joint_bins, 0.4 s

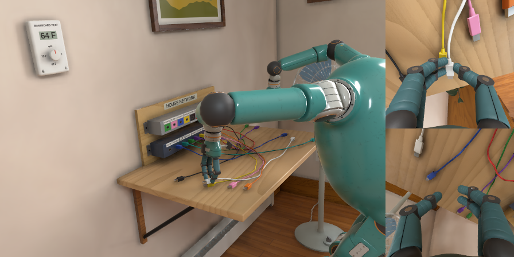R joints 112 79 -94 104 95 -76 4, 518 -302 124, 10 -7 -99, 72 69 2, 29, tips 0 -24 146, 12 23 147, -12 23 146. L joints 83 87 -74 121 81 -76 32, 427 329 40, 6 10 -99, -91 42 -2, 8, tips 0 14 145, 12 -11 146, -12 -13 147. Torso joints 431. Base. Camera -300 1178 553, 66 -70 -27, -74 -66 -9

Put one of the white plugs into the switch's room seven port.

128 128 128 128 128 128 128 60 128 128 128 128 128 128 128 128 128 134 106 130 101 127 127 75 1 128 128 128 128 128 128 128 128 128 128 128 128 128
